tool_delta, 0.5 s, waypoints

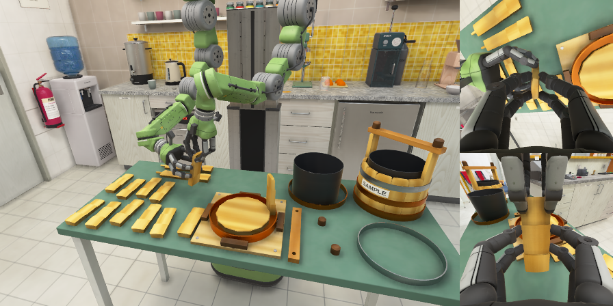R -141 435 805, 78 26 -57, -59 0 -81, 38, tips 18 -27 146, 18 27 146, -18 27 146, -18 -27 146. L -121 379 790, -22 96 17, 77 28 -57, 7, tips 18 10 147, 18 -13 147, -18 -12 147, -18 11 146. Base. Camera 1370, -2 43 90, 100 4 0

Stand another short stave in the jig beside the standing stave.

R499500500500500500506t500497500i500503500m500504501r500497500 L500500500500500500493t500490496i500514494m500514494r500488495
